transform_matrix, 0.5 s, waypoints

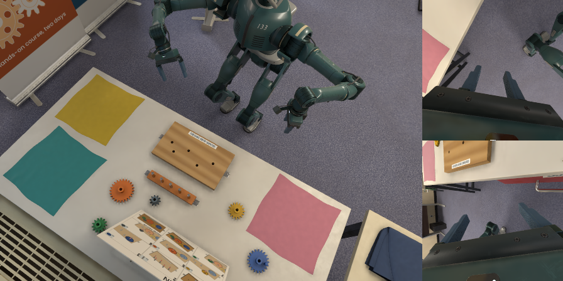R 511 -127 914, 18 61 -77, 45 -75 -49, 110. L 381 427 956, 1 0 -100, -81 -58 -1, 50. Base. Camera 1053 511 1955, -35 -25 -90, -66 74 6
right matrix: 0.875 0.450 0.175 0.511 0.264 -0.749 0.607 -0.127 0.405 -0.485 -0.775 0.914; gripper: 0.110
left matrix: 0.582 -0.813 0.012 0.381 -0.813 -0.582 -0.003 0.427 0.010 -0.007 -1.000 0.956; gripper: 0.050
base: 0.000 0.000 0.000

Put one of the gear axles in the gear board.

right matrix: 0.986 0.169 0.001 0.502 0.163 -0.951 0.265 -0.083 0.046 -0.261 -0.964 0.918
left matrix: 0.582 -0.813 0.011 0.381 -0.813 -0.582 -0.004 0.427 0.010 -0.007 -1.000 0.955
